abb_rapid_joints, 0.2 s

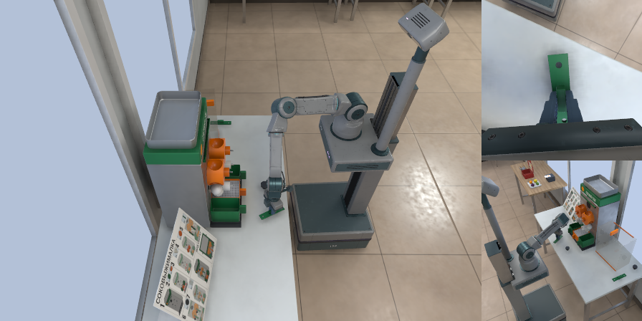R joints -10 73 44 92 111 -46 61, 476 348 36, 0 0 -100, -42 91 0, 13. Torso joints 598. Base. Camera 662 1308 1547, -2 -65 -76, -100 4 -1
MoveAbsJ [-9.8,73.3,44.3,92.0,111.3,-45.9,61.3], vmax, fine, tool0;
g_MoveTo 13.0;
Set_torso [598.4];
Set_base [0.0,0.0,0.0];

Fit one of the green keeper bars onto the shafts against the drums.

MoveAbsJ [-9.4,72.3,44.8,92.5,112.0,-46.5,60.9], vmax, fine, tool0;
g_MoveTo 0.0;
